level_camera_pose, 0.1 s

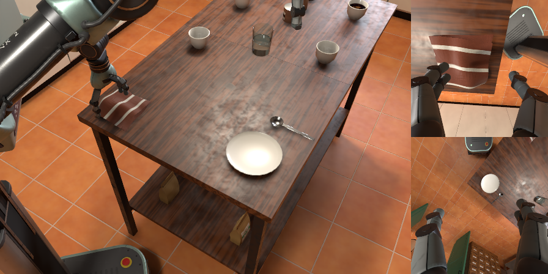R 133 359 637, 0 100 0, -21 0 98, 126, tips 0 -75 146, 12 74 147, -12 74 147. L -319 869 902, 0 100 4, -54 3 -84, 109, tips 0 63 146, 12 -62 147, -12 -62 147. Camera 951, -1 76 65, 100 1 0
R533590409500600500479500598126t500500500i500500500m500500500 L420717475500600504446503416109t500500500i500500500m500500500

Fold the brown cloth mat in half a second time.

L416719473498600499446498416110t500501500i500499500m500499500
